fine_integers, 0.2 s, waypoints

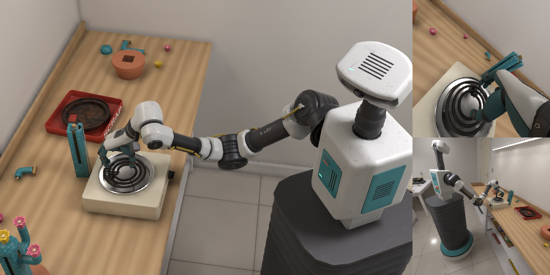R 535 -416 125, -2 1 -100, 87 -49 -2, 62, tips 15 8 124, 24 85 125, 6 86 125, -10 41 64, -21 39 59. Base. Camera 709 669 1282, -28 -66 -70, -93 37 3
53496,-41594,12474,-26984,-15733,156,6244,1512,799,12396,2367,8526,12544,613,8560,12543,-980,4095,6429,-2131,3866,5882,0,0,0

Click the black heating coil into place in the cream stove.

52452,-41045,11792,-27048,-15770,166,6243,1505,815,12398,2349,8491,12548,617,8540,12541,-982,4101,6496,-2049,3880,5851,5,-13,0
